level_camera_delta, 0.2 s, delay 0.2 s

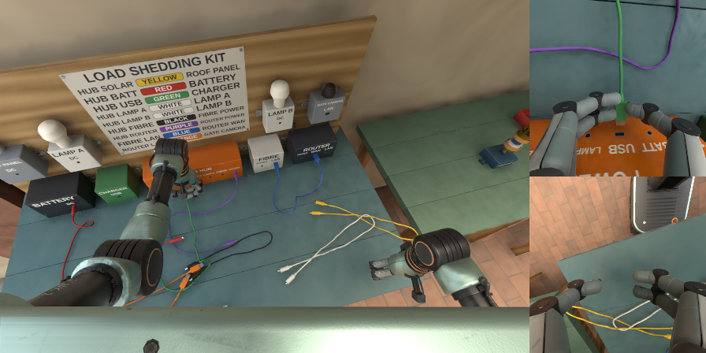R 338 739 145, 0 100 0, -100 0 0, 37, tips 0 -27 130, 12 26 131, -12 26 131. L -261 785 409, -8 100 -2, -97 -8 -23, 7, tips 0 17 130, 12 -4 134, -12 -9 134. Base. Head 0 58. Camera 816, 0 85 52, 100 0 0

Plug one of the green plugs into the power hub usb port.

R500500500500500500499t500500500i500500500m500500500 L497494512499501500493t500482489i500516487m500518488 E499499
